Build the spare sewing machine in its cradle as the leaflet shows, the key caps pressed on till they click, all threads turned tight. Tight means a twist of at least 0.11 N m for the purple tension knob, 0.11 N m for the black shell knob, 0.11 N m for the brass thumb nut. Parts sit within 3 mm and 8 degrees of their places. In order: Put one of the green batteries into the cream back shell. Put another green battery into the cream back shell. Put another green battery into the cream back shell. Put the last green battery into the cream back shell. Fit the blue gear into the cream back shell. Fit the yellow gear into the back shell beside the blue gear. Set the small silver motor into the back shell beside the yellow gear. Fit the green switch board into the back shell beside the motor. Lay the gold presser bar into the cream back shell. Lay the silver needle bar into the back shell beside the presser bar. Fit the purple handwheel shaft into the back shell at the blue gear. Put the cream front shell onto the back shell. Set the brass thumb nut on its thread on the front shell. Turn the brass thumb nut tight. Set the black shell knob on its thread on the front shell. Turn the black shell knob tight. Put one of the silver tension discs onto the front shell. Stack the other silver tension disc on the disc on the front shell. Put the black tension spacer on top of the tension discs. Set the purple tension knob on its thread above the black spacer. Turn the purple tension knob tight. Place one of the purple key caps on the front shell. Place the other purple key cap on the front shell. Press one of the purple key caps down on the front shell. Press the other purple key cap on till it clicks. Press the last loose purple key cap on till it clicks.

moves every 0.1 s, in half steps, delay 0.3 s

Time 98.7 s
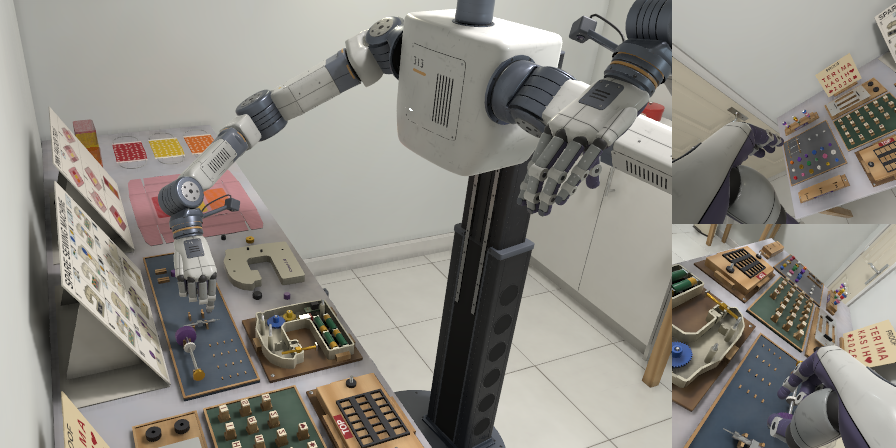C528 R431691519503600495539494408009t515530624i515564625m507544574r490541566l479540559e456623610 L566578430500600500585500553096t515512623i521394624m504394625r487393622l472396602e643589452

hold
hold
hold
R515516503
R528532506500502500500
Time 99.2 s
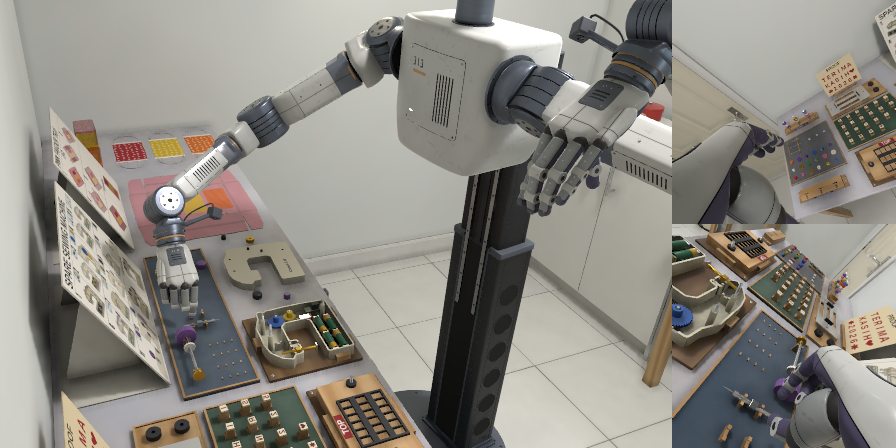C528 R426696522502600495539495408009t515530624i515564625m507544574r490541566l479540559e456623607 L567578430500600500585500553096t515512623i521394624m504394625r487393622l472396602e643589452

R527542509
R513538504
R505524502
R502510499
hold
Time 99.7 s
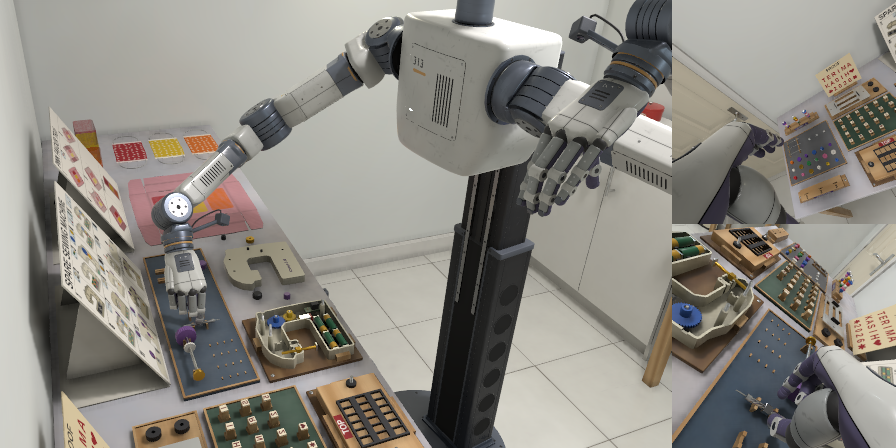C528 R430702523502600495538495408009t515530624i515564625m507544574r490541566l479540559e459627609 L567578430500600500585500553096t515512623i521394624m504394625r487393622l472396602e643589452

hold
Rt500504500i500495500
hold
Ri500495500
Rt500503500i500495500
Ri500495500
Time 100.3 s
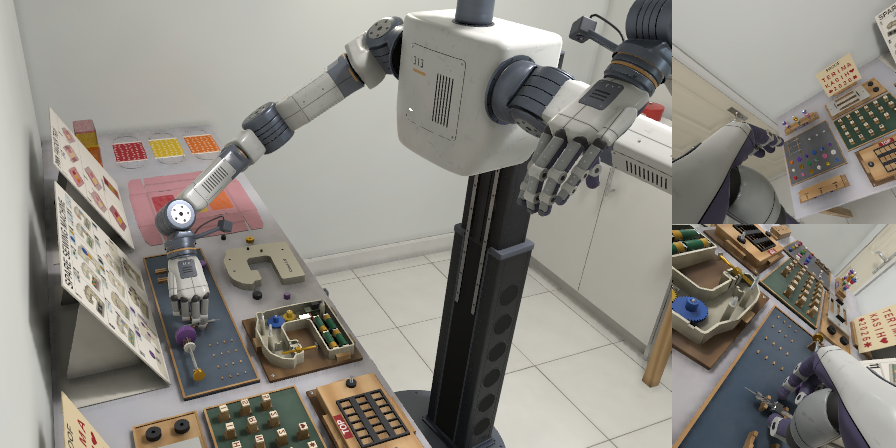C528 R430704523502600495538495408006t515532624i515562626m507544574r490541566l479540559e459628608 L567578430500600500585500553096t515512623i521394624m504394625r487393622l472396602e643589452

Rt500503501i501494500
Rt501502499i501496498
Rt501507498i501493497m500500498r500500498l500500499
Rt502511495i502490495m500500497r500500497l500500497
Rt501511496m500500497
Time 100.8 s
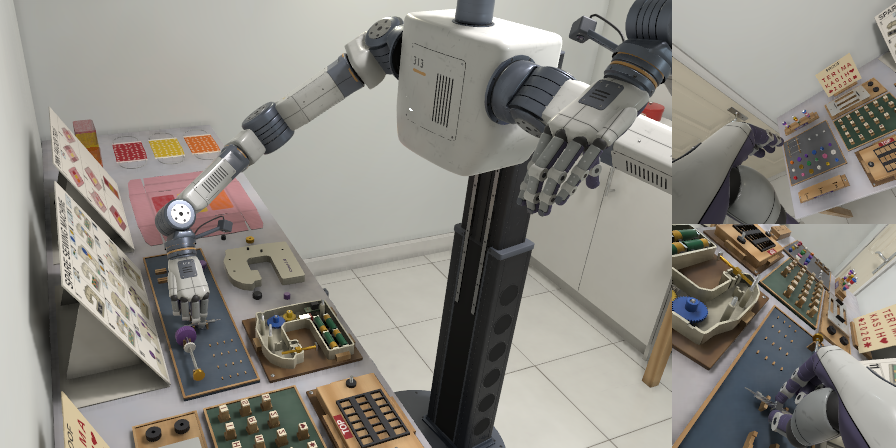C528 R430704523502600495538495408001t515534625i516556626m507544574r490541566l479540559e459628608 L567578430500600500585500553096t515512623i521394624m504394625r487393622l472396602e643589452

R500500500t501511497i502490497m500500497r500500497l501500498
Rm500500497r500500497l501501498
Rm500500497l501501498
Ri501489496m500500497r500500497l500500498
Rm500500497l500500498
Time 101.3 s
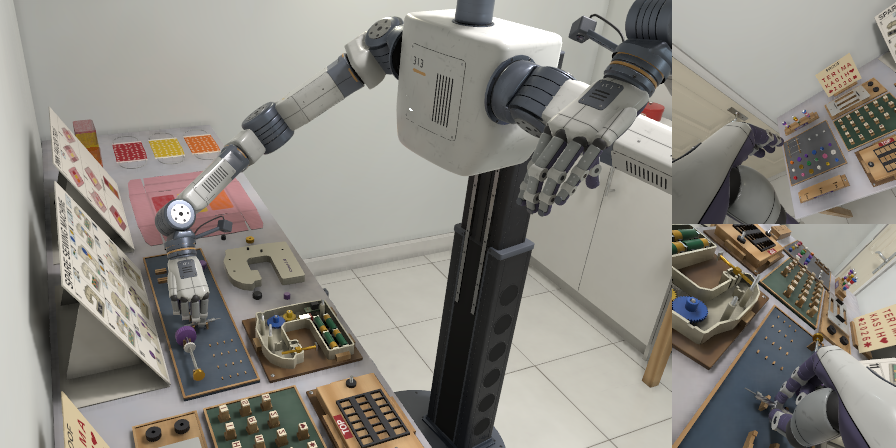C528 R430704523502600495538495408000t515536624i517556625m507544570r490540562l479540556e459628608 L567578430500600500585500553096t515512623i521394624m504394625r487393622l472396602e643589452

Rm500500497r500501497l500500498
R500490500
R502472499m500500497l500501498e488484515
R508450498r499501499e480474526
R516428496
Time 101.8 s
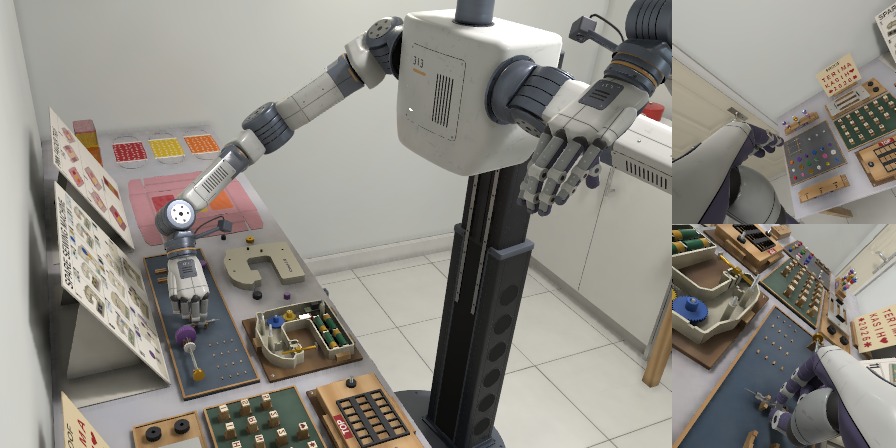C528 R430704523502600495538495408000t515536624i516556625m507544566r491541558l479540553e459627609 L566578430500600500585500553096t515512623i521394624m504394625r487393622l472396602e643589452

R537422488497500499500
R563428479496500497500m500501499r500501499
R588450470494500496500
R602474463494500496500
R609494462494500496500
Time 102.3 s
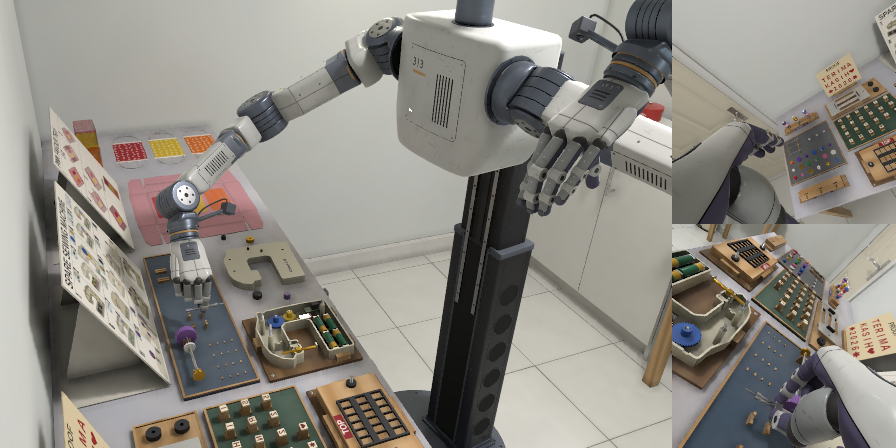C528 R435690521502600494538494408000t515536624i516556625m507544563r490542557l478541551e455621617 L566578430500600500585500553096t515512623i521394624m504394625r487393622l472396602e643589452

R610500461493500495500e509514495
R610502461491500496500e511516490
R611506463491500496500e513522486
R598520468492500497500
R575542475
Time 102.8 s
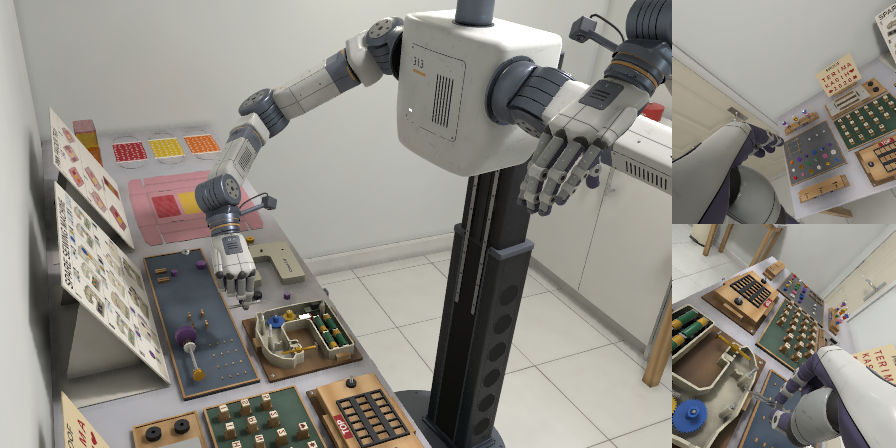C528 R461685512505599489538488408000t515536624i516556625m507545563r490543556l478541551e456624617 L566578430500600500585500553096t515512623i521394624m504394625r487393622l472396602e643589452

R547554482
R525550492
R510534497
hold
R500504500
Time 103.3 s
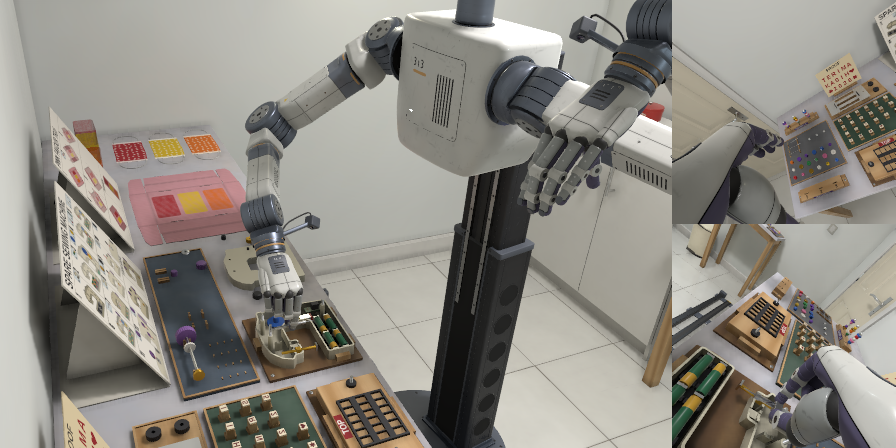C528 R480693505506599484538483409000t515536624i516556625m507545563r490543556l478541551e462631613 L567578430500600500585500553096t515512623i521394624m504394625r487393622l472396602e643589452

hold
hold
R500500500499500498500
R498502501502502495500
R496506502503504492500
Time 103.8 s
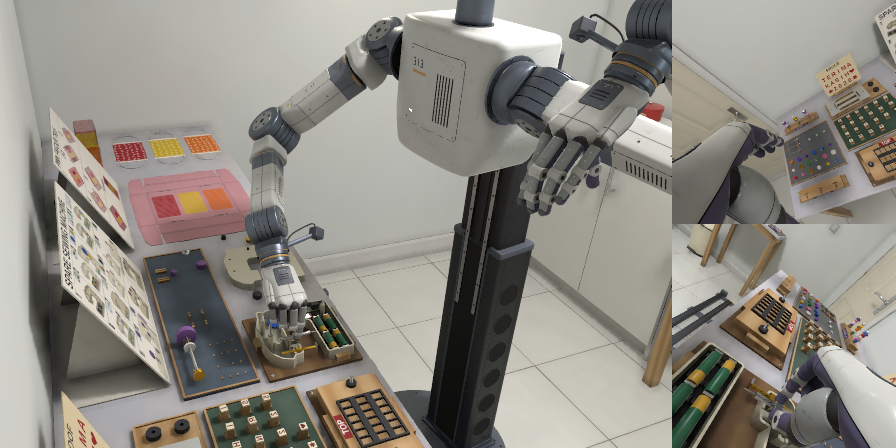C528 R481696505506599484538483409000t515536624i516556625m507545563r490543556l478541551e462632613 L567578430500600500585500553096t515512623i521394624m504394625r487393622l472396602e643589452

R498508501
R500512500501502497500
R500512500
R500512500
hold
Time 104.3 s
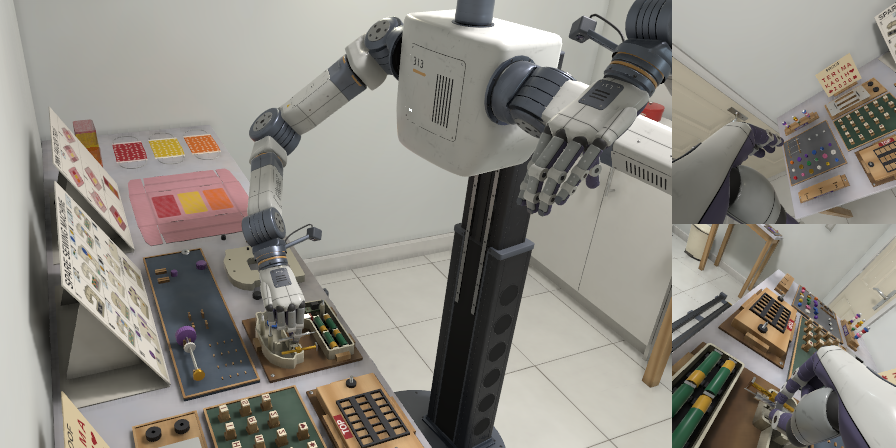C528 R481698505510598485535482408000t515536624i516556625m507545563r490543556l478541551e463633612 L566578430500600500585500553096t515512623i521394624m504394625r487393622l472396602e643589452

hold
hold
Rt501507498i501494498
R500498500t500501500i500499500
Rt500498500i500502500
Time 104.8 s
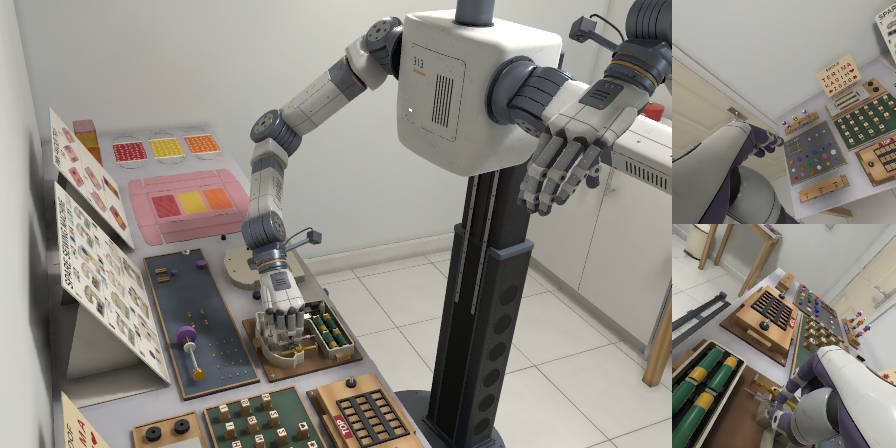C528 R481699505510598485535483408000t515536624i516556625m507545563r490543556l478541551e463633612 L567578430500600500585500553096t515512623i521394624m504394625r487393622l472396602e643589452

R500494500t500496500i500503500
R500488500t500496500i499504500
R500482500i499503500
R500486500t500499500i499503500m500499505r500500503l500500503
R500494500m500499504r500499504l500499503
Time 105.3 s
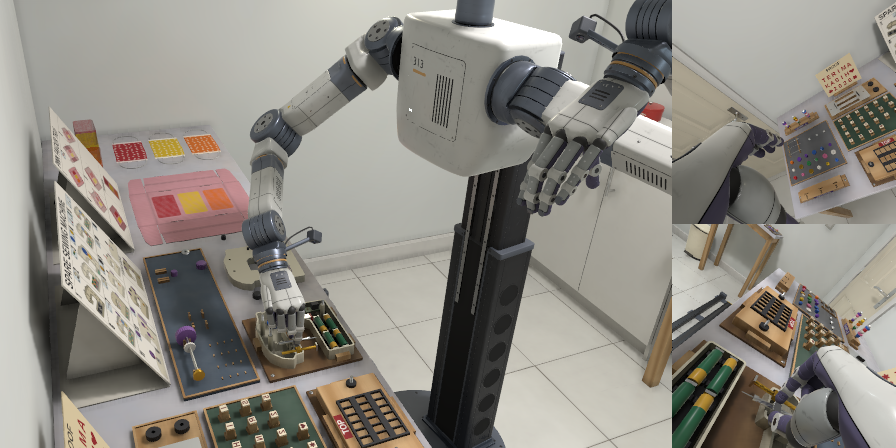C528 R481698505510598485535483408005t515532624i516559626m507545563r490543556l478541551e463633612 L567578430500600500585500553096t515512623i521394624m504394625r487393622l472396602e643589452

Ri500502500m500499507r500498507l501498506
Rr500499504l500499503
Rm499501504r500501503l500500503
Rm499500502r500500502l500500502
Rm500500502
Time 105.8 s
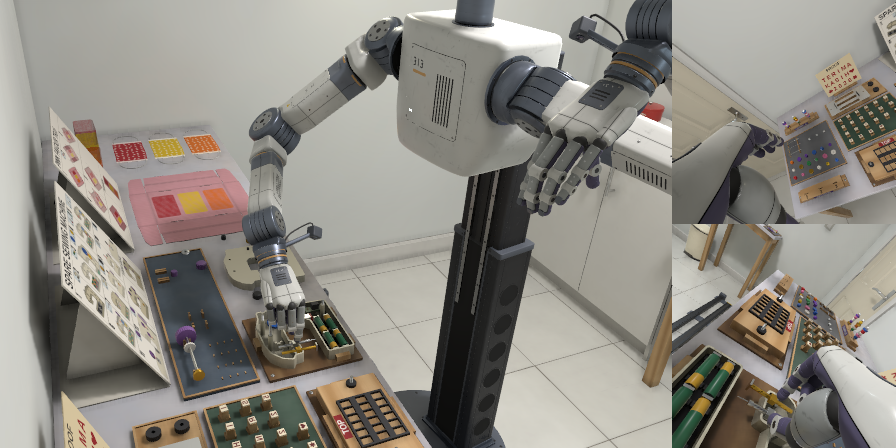C528 R481696505510598485535483408007t515531624i515563626m507544570r490541563l479540556e463632613 L567578430500600500585500553096t515512623i521394624m504394625r487393622l472396602e643589452

R498490501t500498500i499502500m500500502
R496472500m500500502r500499501l500500501
R480456501501500502500m500500502r500499501
R454452501504498503500r500500501
R422460502506498504500r500500501
R396478504509498504500
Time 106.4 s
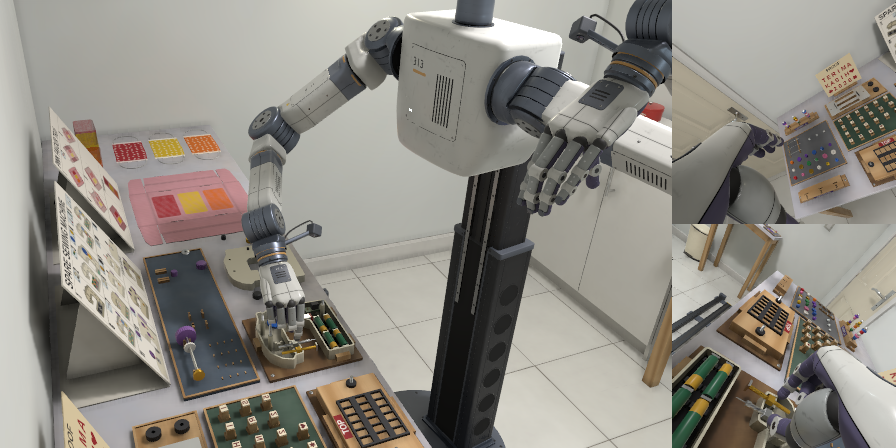C528 R480693505510598485535483408010t515529624i515564626m506544573r490540565l478540559e461631613 L567578430500600500585500553096t515512623i521394624m504394625r487393622l472396602e643589452

R386492505510498506500
R381498505510498506500
R382500507508498507500e484474465
R381500505508498507500
R386504505508500507500
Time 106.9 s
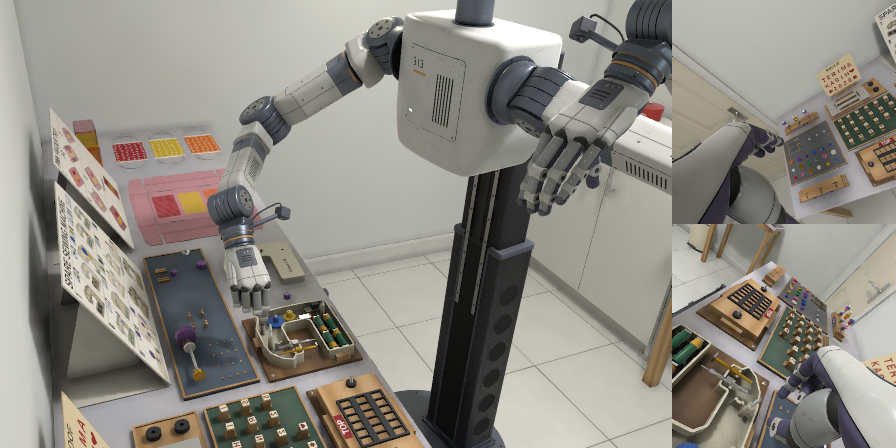C528 R458686506506599492537490408010t515529624i515565626m506544574r490540566l478540559e456624610 L566578430500600500585500553096t515512623i521394624m504394625r487393622l472396602e643589452

R396512504507500505500
R414520504507500505500
R441524503
R465520502
R486514503501500502500
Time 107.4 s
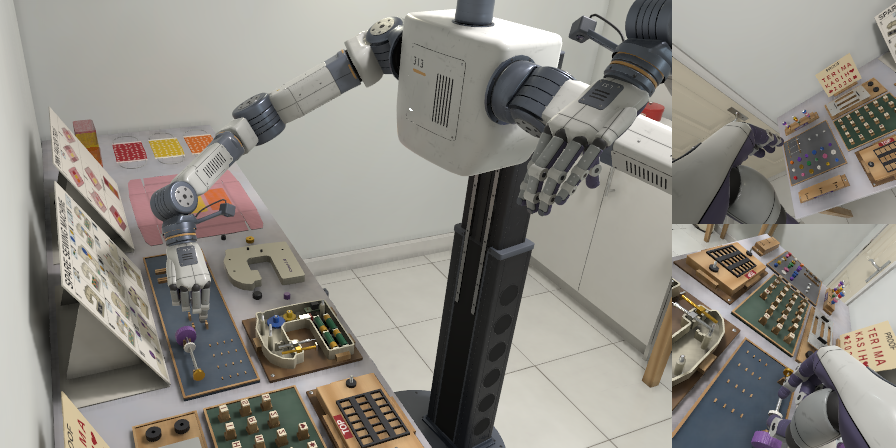C528 R430688508502600498538498408010t515529624i515565626m506544574r490540566l478540559e455619597 L566578430500600500585500553096t515512623i521394624m504394625r487393622l472396602e643589452

R496504500
hold
R500500500
R500502500
R506516504
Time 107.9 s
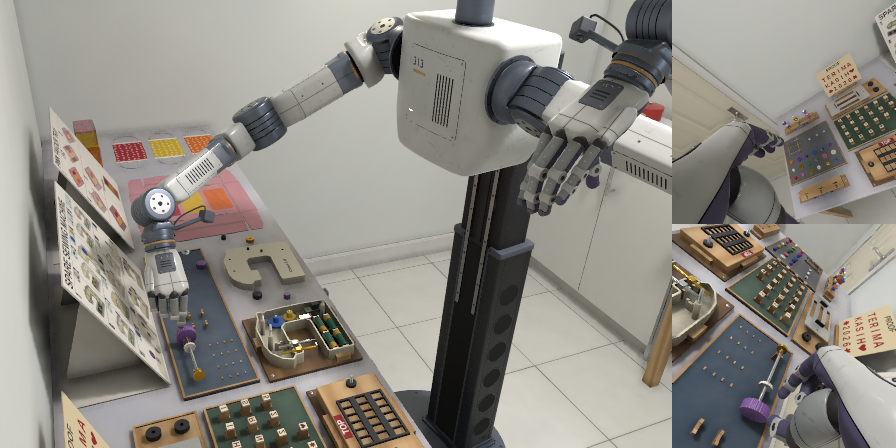C528 R423691508500600500539500408010t515529624i515565626m506544574r490540566l478540559e456619592 L567578430500600500585500553096t515512623i521394624m504394625r487393622l472396602e643589452

R513532504501498502500
R513540504
R506536504
R501522502
R501510502
hold
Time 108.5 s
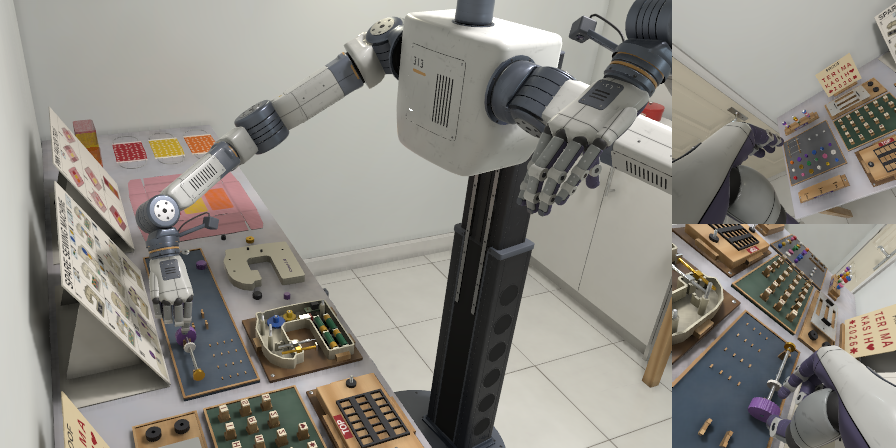C528 R425697509499600500539500408010t515529624i515565626m506544574r490540566l478540559e458622591 L567578430500600500585500553096t515512623i521394624m504394625r487393622l472396602e643589452

hold
hold
Rt500505500i501493500
hold
Ri501493499
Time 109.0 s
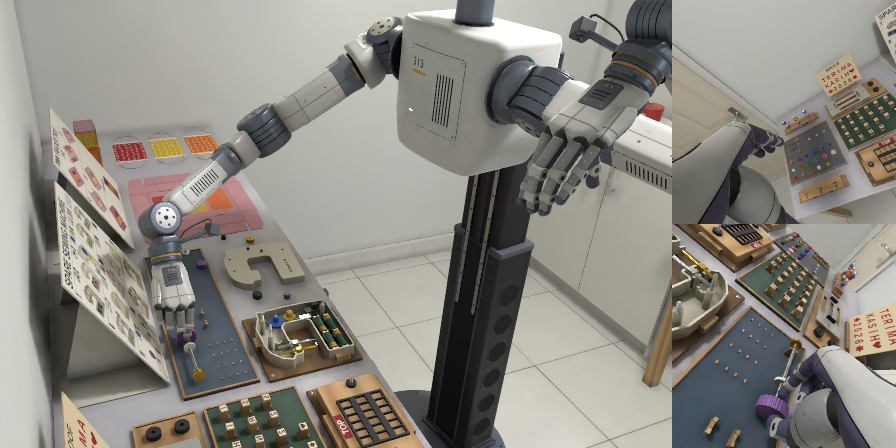C528 R425699509499600500539500408010t515529624i515565626m506544574r490540566l478540559e458623591 L567578430500600500585500553096t515512623i521394624m504394625r487393622l472396602e643589452

Rt500504500i501493499
Rt501503499i501495499
Rt501511496i502489496m500500498r500500498l501500499
Rt502518493i503482492m500500497r500500497l501500497
Rt502520493i503481492m500500497
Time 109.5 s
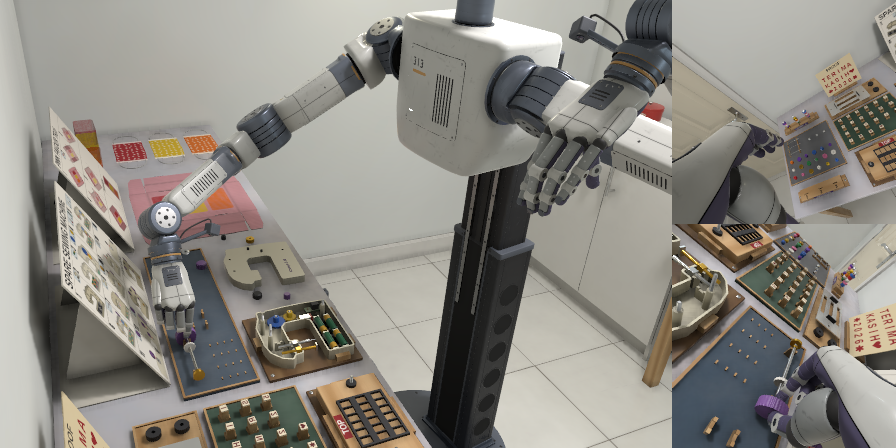C528 R425699509499600500539500408003t515533625i516558626m506544574r490540566l478540559e458623591 L567578430500600500585500553096t515512623i521394624m504394625r487393622l472396602e643589452

Rm500500497r500500497l501500498
Rm500500497r500500497l500500498
Rm500500497l500500498
Rm500500497r500500497l500500498
hold
R500498500m500500497r500501497l500501498
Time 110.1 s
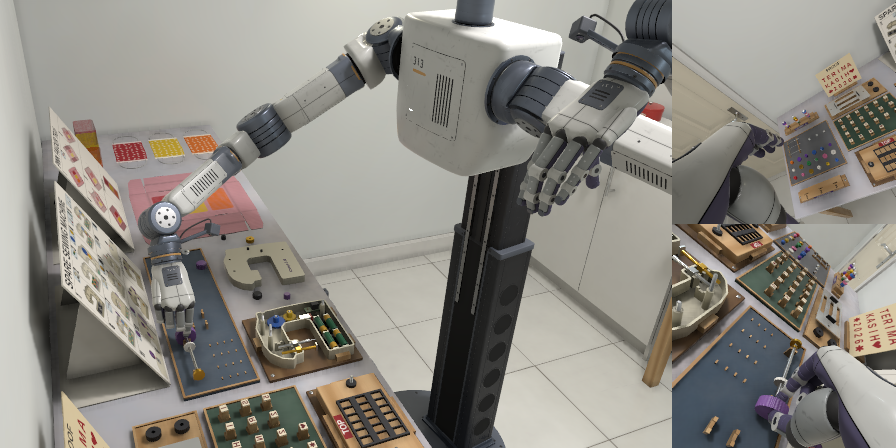C528 R425699509499600500539500408001t515534624i516556625m506544569r490540561l479540555e458623591 L567578430500600500585500553096t515512623i521394624m504394625r487393622l472396602e643589452

R500484500
R500464500m500500497l500501498
R499436498m500500497r499501499e474472529
R503418501e470464538
R521412514e470466560
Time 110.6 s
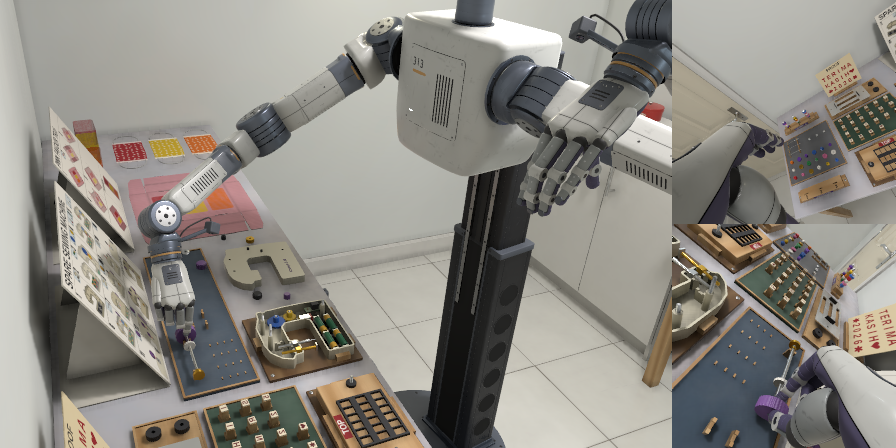C528 R425696509499600500539501408001t515534624i516557625m507544565r491541557l478541552e457622593 L566578430500600500585500553096t515512623i521394624m504394625r487393622l472396602e643589452

R546420533m500501500r500501499l500501499e475472583
R572446548
R591474559
R600496563501500497500
R600502563
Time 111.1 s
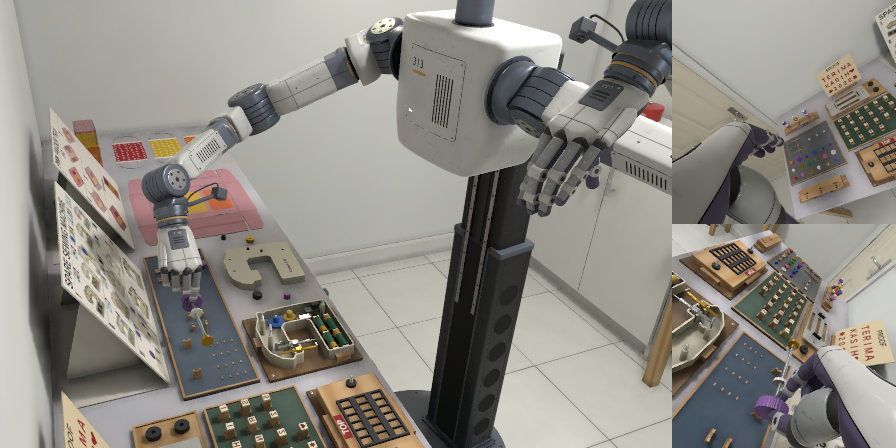C528 R433677514499600500539501408001t515534624i516557625m507545563r490542556l478542551e451614610 L566578430500600500585500553096t515512623i521394624m504394625r487393622l472396602e643589452

R597510562e512498577
R593524558e515500569
R567550542
R536572522
R511570508
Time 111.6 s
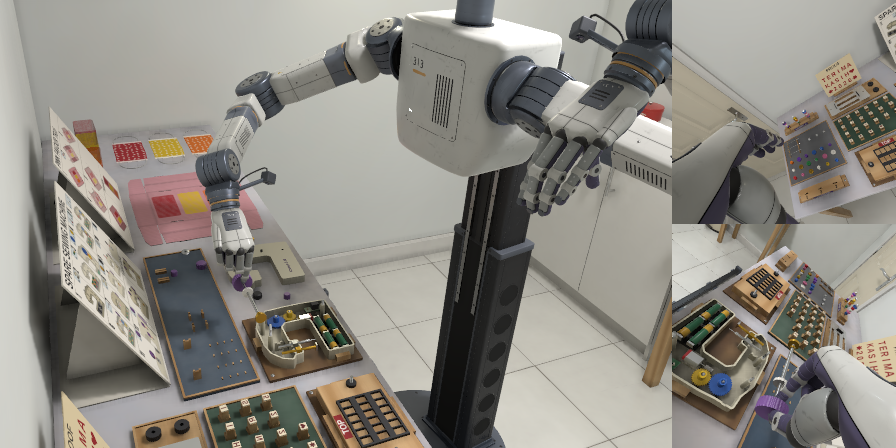C528 R457679530499600501539501408001t515534624i516557625m507545563r490542556l478542551e454615631 L567578430500600500585500553096t515512623i521394624m504394625r487393622l472396602e643589452

R503556501
R499530498
hold
hold
hold
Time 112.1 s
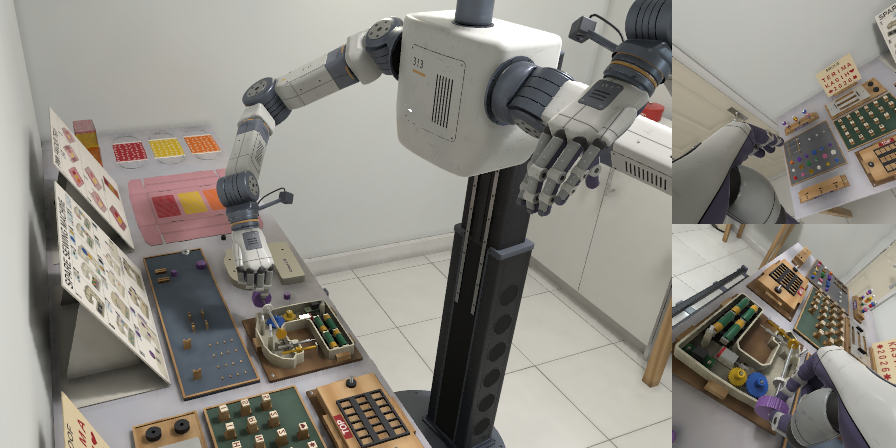C528 R462693533500600501539501408001t515534624i516557625m507545563r490542556l478542551e457620632 L566578430500600500585500553096t515512623i521394624m504394625r487393622l472396602e643589452

hold
R497500499498502501500
R498504501496506500500
R498508501495506498500
R499510503496504497500
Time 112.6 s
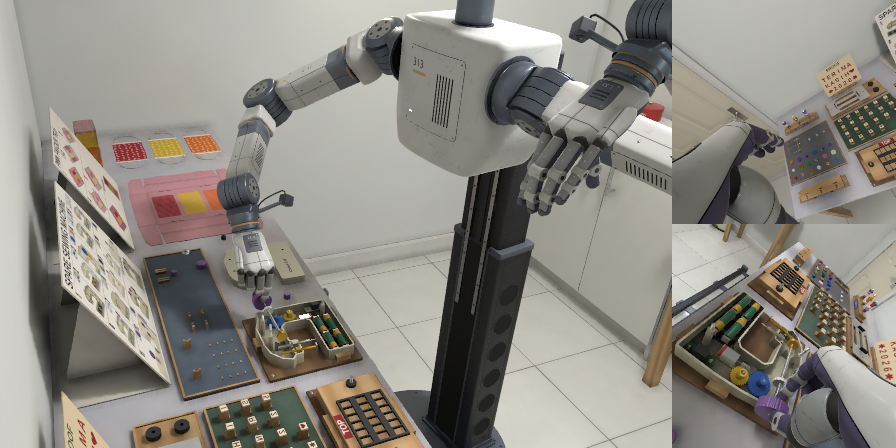C528 R462693533500600500539500408001t515534624i516557625m507545563r490542556l478542551e457621632 L566578430500600500585500553096t515512623i521394624m504394625r487393622l472396602e643589452

R498512501
R500514500
R502512499
R502512499
R500512500
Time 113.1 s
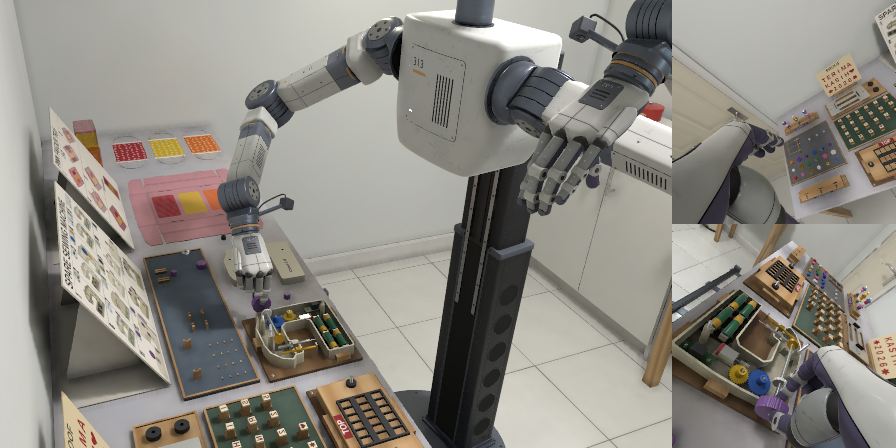C528 R461696533501600498536498407001t515534624i516557625m507545563r490542556l478542551e458622632 L566578430500600500585500553096t515512623i521394624m504394625r487393622l472396602e643589452

R500512500
hold
hold
hold
Rt502515495i502486495r500501500
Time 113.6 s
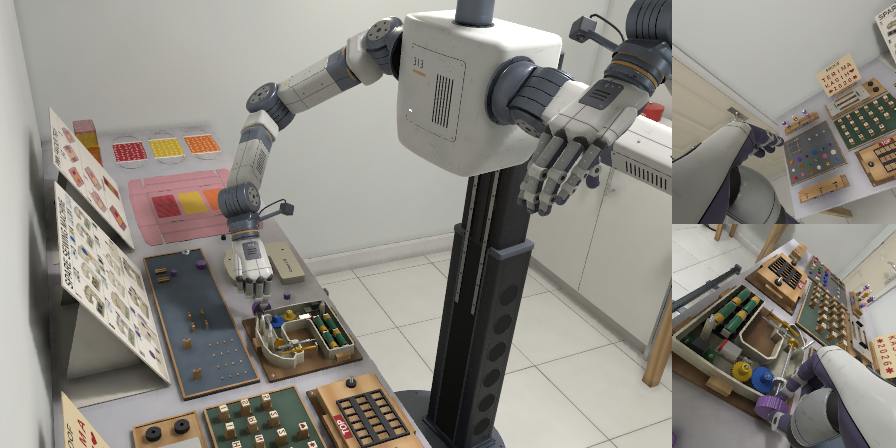C528 R462698533501600498536498407001t515534624i516557625m507545563r490542556l478542551e459623632 L566578430500600500585500553096t515512623i521394624m504394625r487393622l472396602e643589452

Rt501505499i501495499
Rt500499500i500501500r500499500
Rt500497500i500503500r500499500
Rt500496500i499504500
hold
Rt500499500i499503500m500500502r500499502l500499501
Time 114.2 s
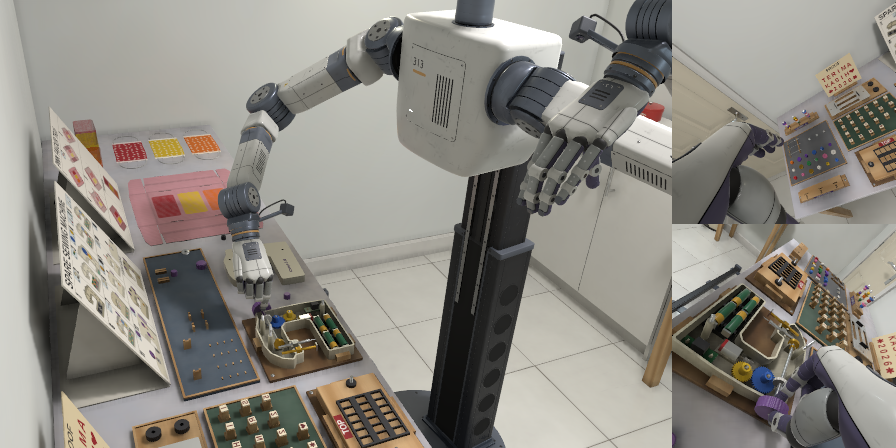C528 R462698533501600498536498407005t514532624i516559626m507545563r490542556l478542551e459623632 L566578430500600500585500553096t515512623i521394624m504394625r487393622l472396602e643589452

Ri500502499m500498506r500499506l501498505
Rm500499504l500499504
Ri500501500m500498505l501498504
Rm500498504r500500502l500499504
Rm500499504r500500502l501499504
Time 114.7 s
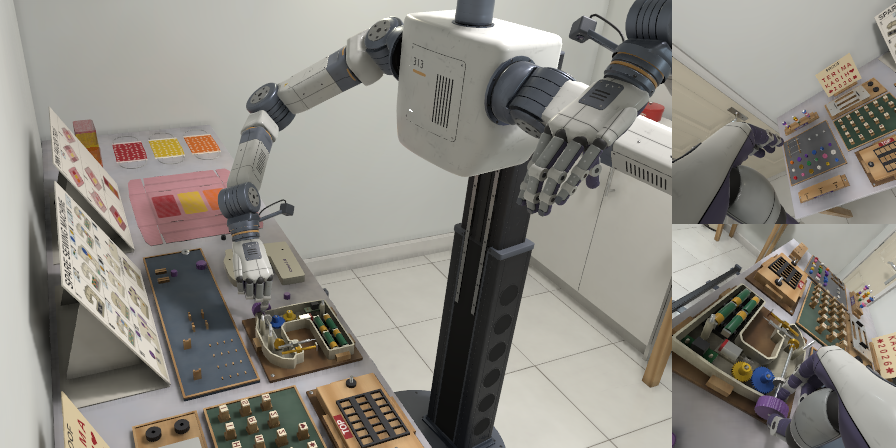C528 R462698533501600498536498407008t515530624i515563625m507544568r490541561l478540554e459623632 L567578430500600500585500553096t515512623i521394624m504394625r487393622l472396602e643589452

R500496500r500500502
R500484500m499501502r500500502
R500470500r500500502l500500501
R500466500m500501502
R500470500t501499500
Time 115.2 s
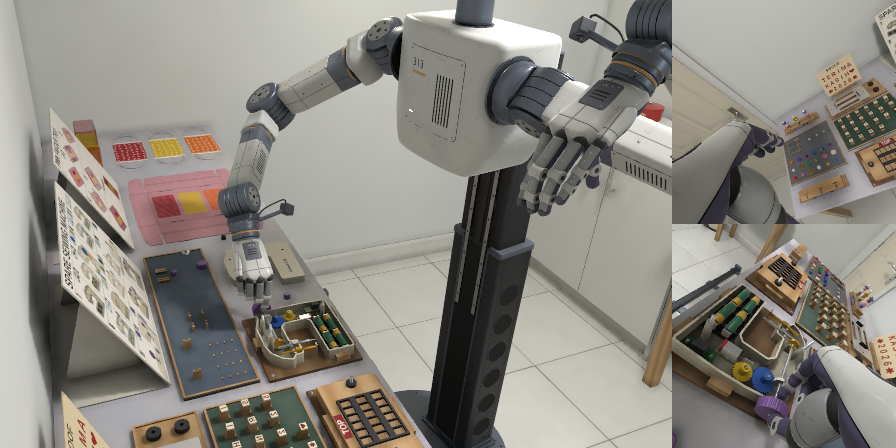C528 R462697533501600498536498407008t515530624i515564626m507543572r490541564l479539559e459623632 L566578430500600500585500553096t515512623i521394624m504394625r487393622l472396602e643589452

R500482500
hold
hold
hold
Rt500499501i500502501m499500501
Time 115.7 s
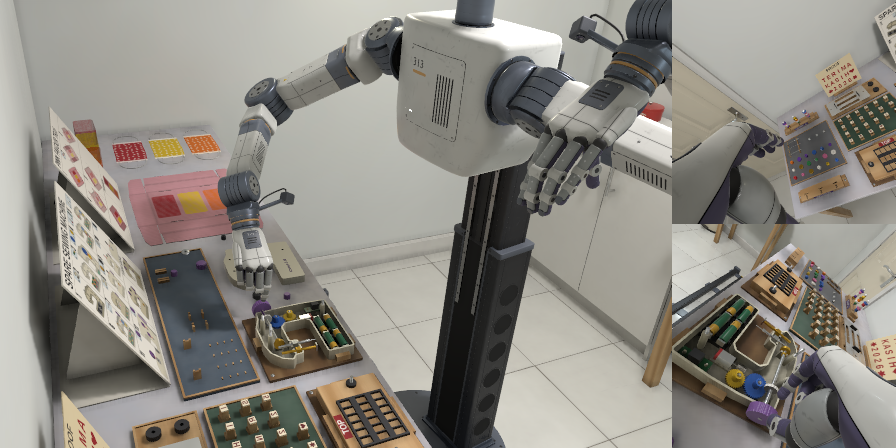C528 R462691533501600498536498407009t515529624i515564626m507544574r490541566l479539560e458620633 L566578430500600500585500553096t515512623i521394624m504394625r487393622l472396602e643589452

Rt499491502i500513502m499501512
Rt499476502i502525502m498513534
Rt500466499i505534498m499543546
Rt501468497i504527497m499557536
Ri506517496m502543515
Rm502524502
Rm501510499
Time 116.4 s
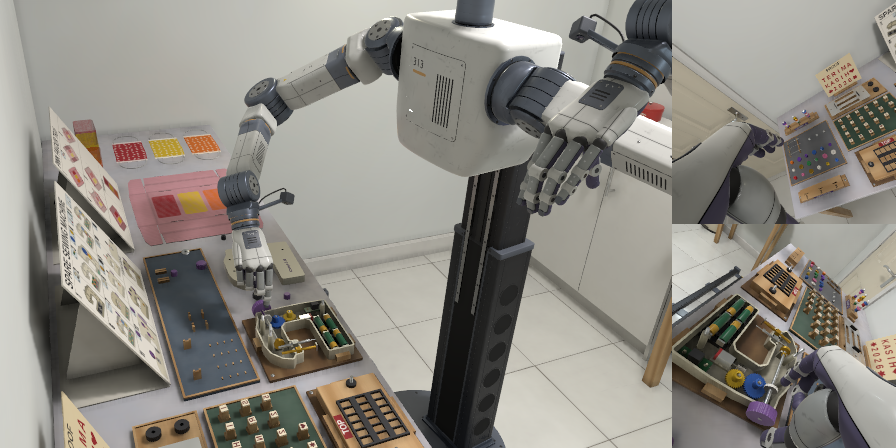C528 R462691533501600498536498407066t515501626i518595627m504569619r490541566l479539560e458620633 L567578430500600500585500553096t515512623i521394624m504394625r487393622l472396602e643589452

Ri501501500m500506500
R498498501t500509502i501492502m500495500
R499484507t500509501i500490501m500495500
R496468518m500495500
R492460547t499501500i500501500m500499500e497464547
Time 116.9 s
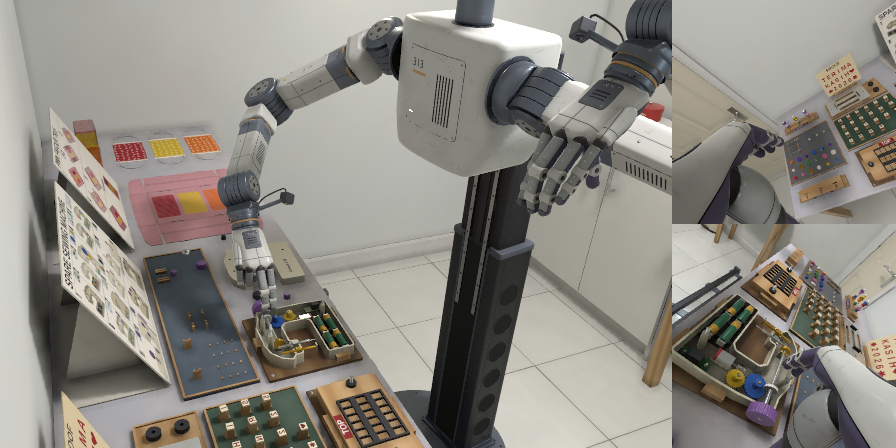C528 R462691533501600498536498407096t515488623i523606624m506606625r490541566l479539560e458620633 L567578430500600500585500553096t515512623i521394624m504394625r487393622l472396602e643589452

R489462575t500506501i500498501m500495500l500500499
R488474599t500501500i500499500m500497500l501500500
R485488611503500501500
R483498616
R483500616t500498500
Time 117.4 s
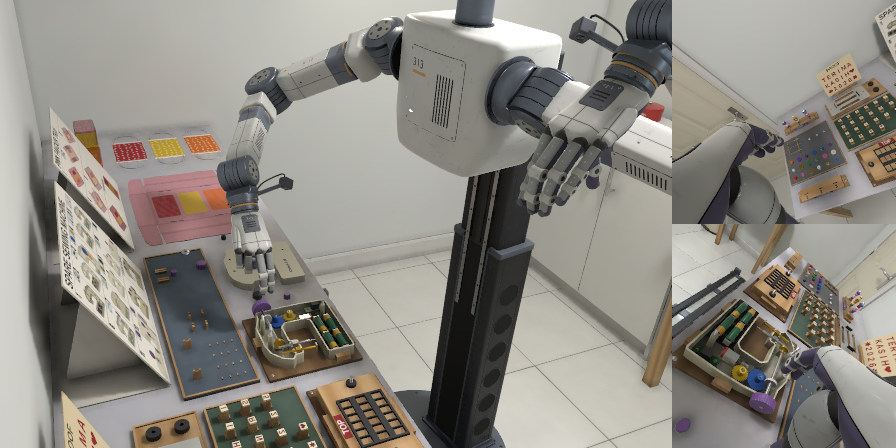C528 R460684544500600498536498407083t515499625i523597626m506598625r490541566l479539559e459612647 L566578430500600500585500553096t515512623i521394624m504394625r487393622l472396602e643589452

R484502614502502499500
R484508614
R485522611
R484538605
R485554593
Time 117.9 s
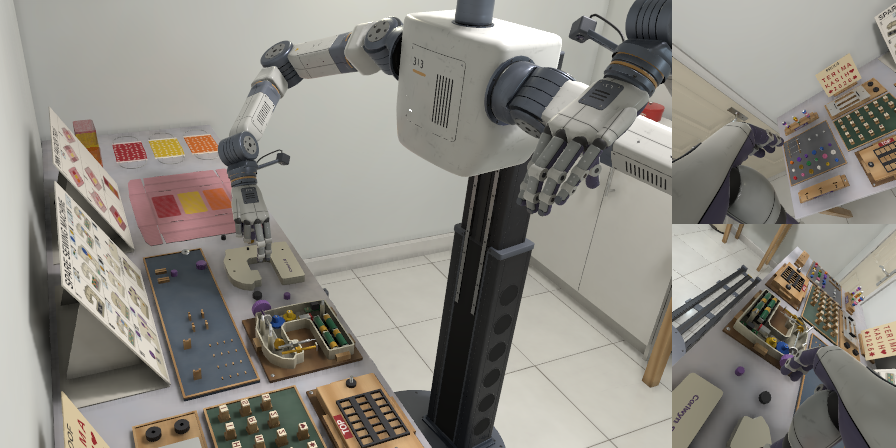C528 R456683573500600499535499406085t515496624i523596625m506597625r490541566l479539560e468600667 L567578430500600500585500553096t515512623i521394624m504394625r487393622l472396602e643589452

R488558578
R491548556501500502500
R494532537
R497516520
hold
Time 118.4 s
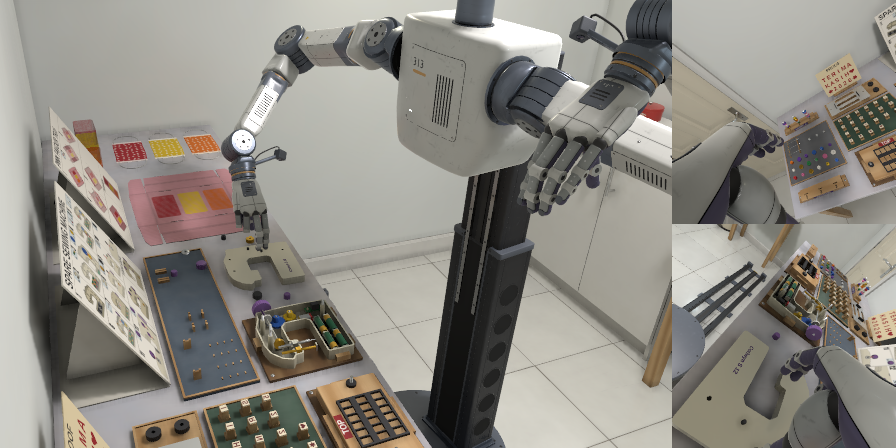C528 R452694596500600499535499406085t515496624i523596625m506597625r490541566l479539560e473597674 L566578430500600500585500553096t515512623i521394624m504394625r487393622l472396602e643589452

hold
hold
R502526499t500505500i500494500m500495500
R502548499502500499500e491526482
R504554498t500504500i500494500m500495500
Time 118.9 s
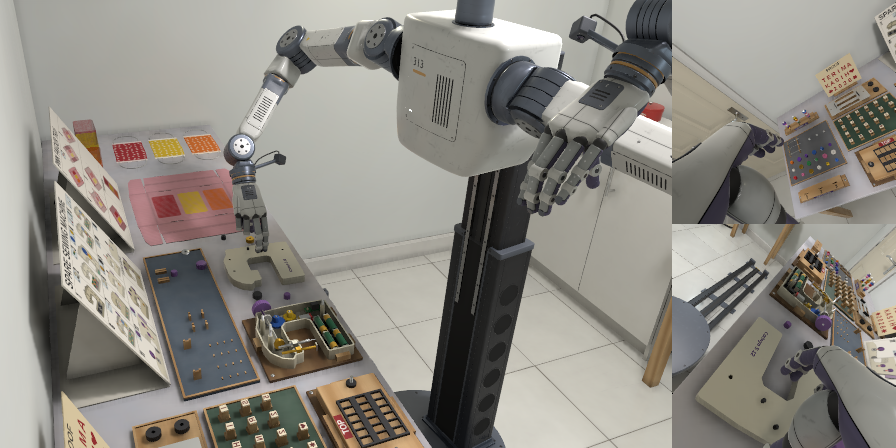C528 R452697600500600500535500406085t515496624i523596625m506597625r490541566l479539560e474597674 L567578430500600500585500553096t515512623i521394624m504394625r487393622l472396602e643589452

R499540498t500504500i500494500m500495500
R502524499t500504500i500494500m500495500
Rt500504500i500494500m500495500
Rt500504500i500494500m500495500
Rt500504500i500495500m500495500
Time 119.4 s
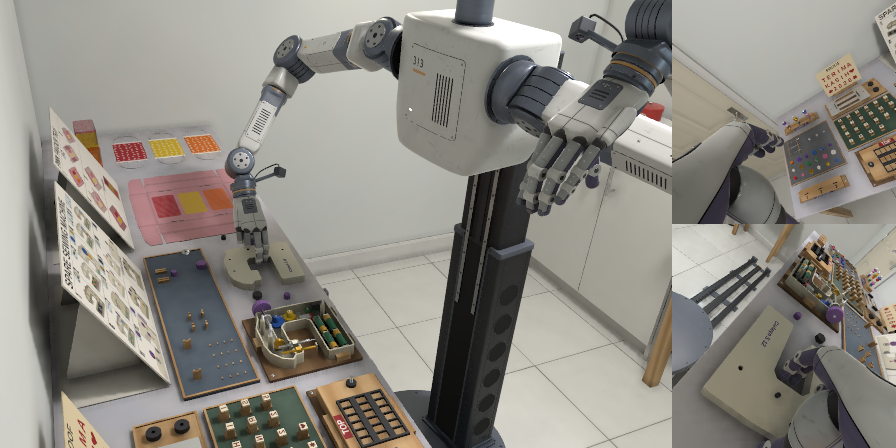C528 R452707599500600500535500406069t515504625i523586625m506589625r490541566l479539560e472603670 L566578430500600500585500553096t515512623i521394624m504394625r487393622l472396602e643589452

Rt500504500i500495500m500495500
Rt500504500i500495500m500495500
Rt500504500i500499500m500495500
Rt500499500i500501500m500495500
Rm500498500
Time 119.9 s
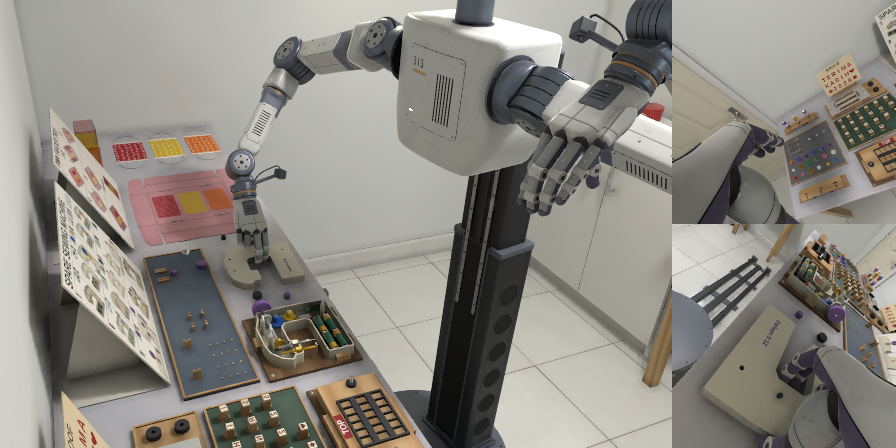C528 R452707599500600500535500406057t515508625i523579625m506581625r490541566l479539560e472603670 L566578430500600500585500553096t515512623i521394624m504394625r487393622l472396602e643589452

Rt500509500i500495500m500497499r500500499l500500499
Rt501520498i500491499m500494498r500500497l500500498
Rt501526496i499488498m500490497l500500497
Rr500500497
Rt501524496i499487498m500487497r500500497l501500497
hold
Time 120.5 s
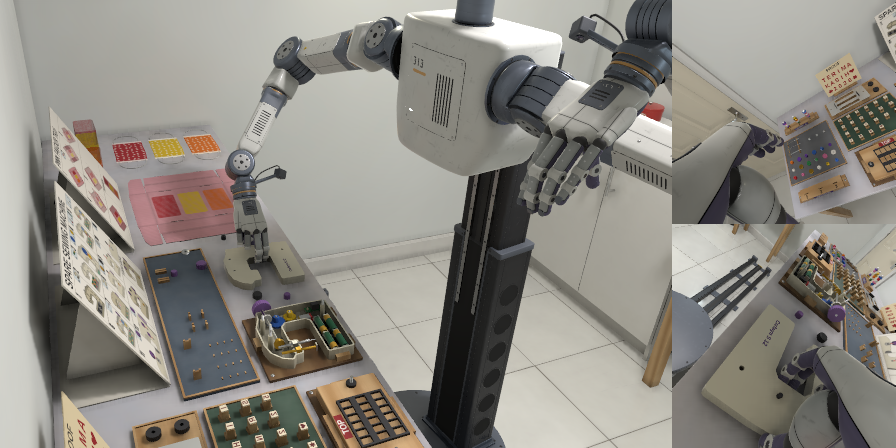C528 R452707599500600500535500406053t515511624i524579625m506579625r490541563l479539558e472603670 L566578430500600500585500553096t515512623i521394624m504394625r487393622l472396602e643589452

Rr500500497l501501498
Rl500500498
Rr500501497l500500498
hold
R499490498
R502472495r499501498l500501499
R506454481
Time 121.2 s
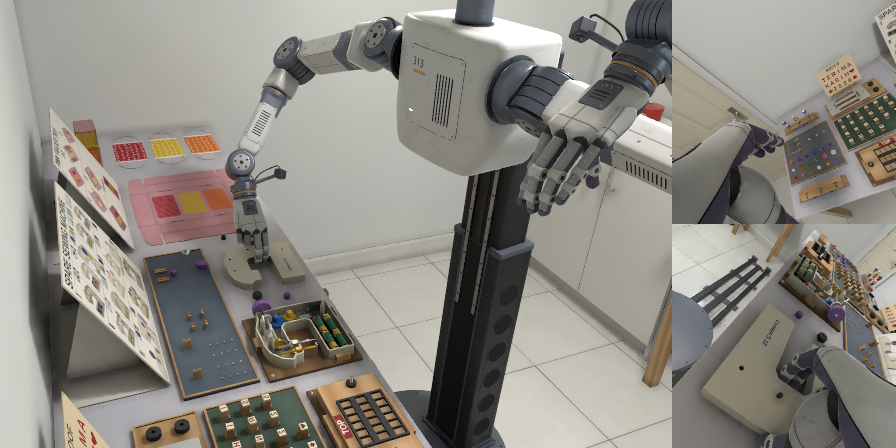C528 R452707599500600500535500406052t515511624i524578625m506578625r491541558l479539553e472603670 L566578430500600500585500553096t515512623i521394624m504394625r487393622l472396602e643589452

R514440461
R523428441t502525496r500501499l500501499
R529420429
R533422420
R534432413
